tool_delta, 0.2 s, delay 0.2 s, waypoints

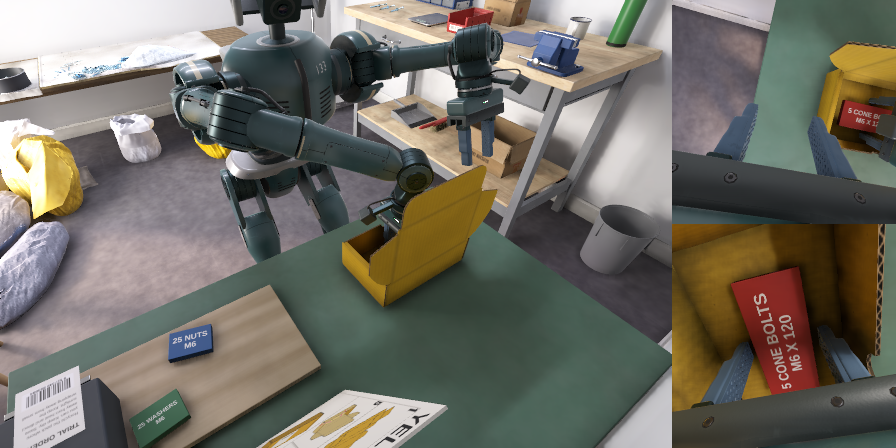R 130 561 528, 1 100 -1, -55 1 84, 67. L 287 398 653, 19 94 -29, -83 -1 -55, 52. Base. Camera 580, -1 67 74, 100 1 0

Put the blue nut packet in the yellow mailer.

R502501454500500499527 L500500500500501500500 B500500500
